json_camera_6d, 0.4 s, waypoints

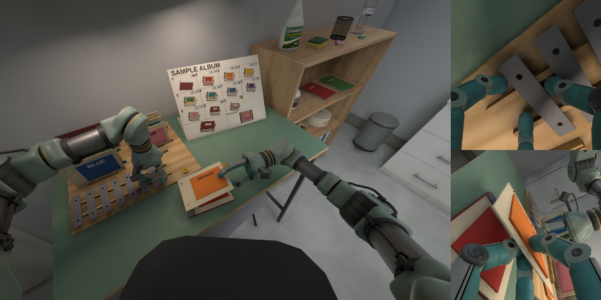R -11 90 589, -92 35 -16, -37 -92 13, 0, tips 0 -7 145, 9 6 146, -6 2 145. L -252 93 649, 0 68 73, -89 33 -31, 45, tips 0 31 147, 26 -15 147, -26 -15 147. Base. Camera 560, 0 -69 -73
{"right": {"position": [-0.011, 0.090, 0.589], "rotation": [0.104, -0.175, -0.979, -0.370, -0.920, 0.126], "gripper": 0.000, "thumb": [0.000, -0.007, 0.145], "index": [0.009, 0.006, 0.146], "middle": [-0.006, 0.002, 0.145]}, "left": {"position": [-0.252, 0.093, 0.649], "rotation": [0.457, 0.651, -0.606, -0.889, 0.334, -0.313], "gripper": 0.045, "thumb": [0.000, 0.031, 0.147], "index": [0.026, -0.015, 0.147], "middle": [-0.026, -0.015, 0.147]}, "base": [0.000, 0.000, 0.000]}

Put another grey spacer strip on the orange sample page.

{"right": {"position": [-0.011, 0.093, 0.592], "rotation": [0.096, -0.178, -0.979, -0.376, -0.918, 0.130], "gripper": 0.015, "thumb": [0.000, 0.009, 0.135], "index": [-0.014, -0.009, 0.129], "middle": [0.015, -0.009, 0.129]}, "left": {"position": [-0.252, 0.093, 0.649], "rotation": [0.457, 0.651, -0.606, -0.889, 0.334, -0.313], "gripper": 0.040, "thumb": [0.000, 0.027, 0.147], "index": [0.022, -0.013, 0.147], "middle": [-0.022, -0.013, 0.147]}, "base": [0.000, 0.000, 0.000]}
